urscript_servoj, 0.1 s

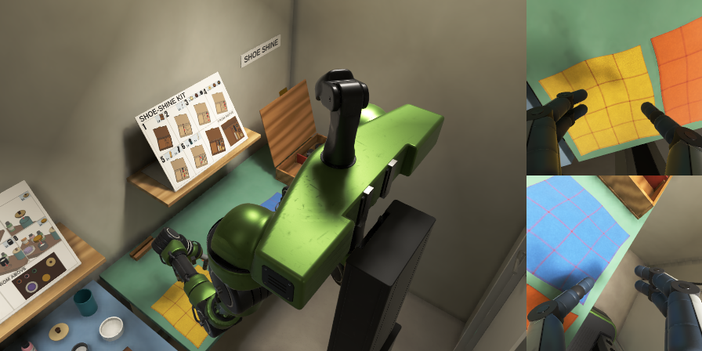R joints 26 -14 112 7 -75 100, 382 -435 971, -5 -57 -82, -68 -58 44, 56, tips 0 -37 145, 12 36 147, -12 36 147. L joints -16 18 72 40 -92 82, 537 10 945, 5 -3 -100, -40 -92 1, 75, tips 0 47 146, 12 -45 147, -12 -45 147. Torso joints 808. Base. Camera -249 594 2240, 47 -59 -66, -78 -62 0
servoj([0.4526, -0.2370, 1.9471, 0.1236, -1.3103, 1.7512]) # right
rq_move(142) # right
set_thumb([0.000, -0.037, 0.145]) # right
set_index([0.012, 0.036, 0.147]) # right
set_middle([-0.012, 0.036, 0.147]) # right
servoj([-0.2851, 0.3107, 1.2632, 0.7063, -1.6137, 1.4389]) # left
rq_move(104) # left
set_thumb([0.000, 0.047, 0.146]) # left
set_index([0.012, -0.045, 0.147]) # left
set_middle([-0.012, -0.045, 0.147]) # left
set_torso([0.808])
set_base([0.000, 0.000, 0.0000])

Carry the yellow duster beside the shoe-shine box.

servoj([0.3420, -0.2146, 1.9125, 0.1778, -1.3013, 1.7736]) # right
rq_move(143) # right
set_thumb([0.000, -0.038, 0.145]) # right
set_index([0.012, 0.036, 0.146]) # right
set_middle([-0.012, 0.035, 0.147]) # right
servoj([-0.2753, 0.3210, 1.2414, 0.7019, -1.5894, 1.4626]) # left
rq_move(126) # left
set_thumb([0.000, 0.042, 0.146]) # left
set_index([0.012, -0.040, 0.147]) # left
set_middle([-0.012, -0.040, 0.147]) # left
set_base([0.000, 0.000, -0.0001])
